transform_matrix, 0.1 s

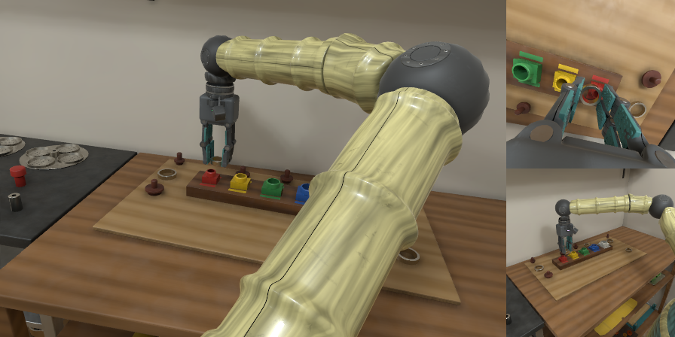R 801 -111 115, -1 -1 -100, 5 100 -1, 33. Base. Camera 15 -314 461, 90 13 -42, 18 -98 7
matrix: -0.999 0.046 -0.010 0.801 0.046 0.999 -0.006 -0.111 0.010 -0.006 -1.000 0.115; gripper: 0.033
base: 0.000 0.000 0.000

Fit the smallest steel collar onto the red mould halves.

matrix: -0.999 0.046 -0.003 0.811 0.046 0.999 0.001 -0.094 0.003 0.000 -1.000 0.101; gripper: 0.027
